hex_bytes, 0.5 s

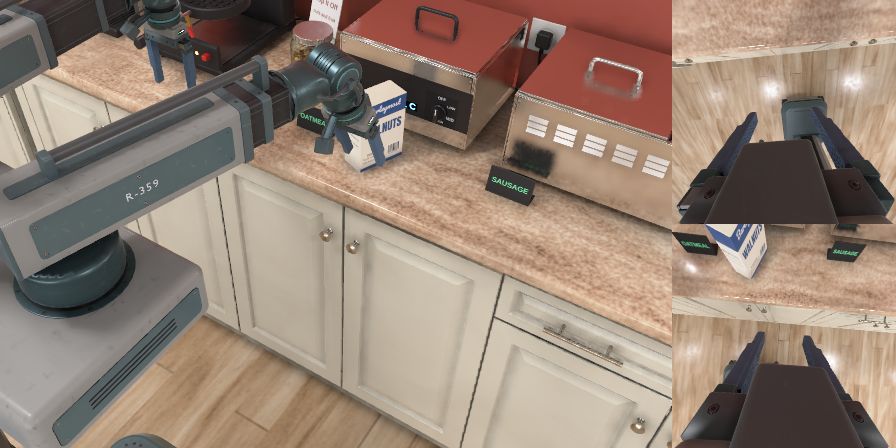R 50 767 976, 23 91 35, 84 0 -54, 56. L -328 789 1234, 0 100 0, 84 0 -54, 80. Camera 1915, 0 69 72, 100 0 0

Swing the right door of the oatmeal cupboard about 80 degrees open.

A963A98357F6A168114CC800800800800800800000
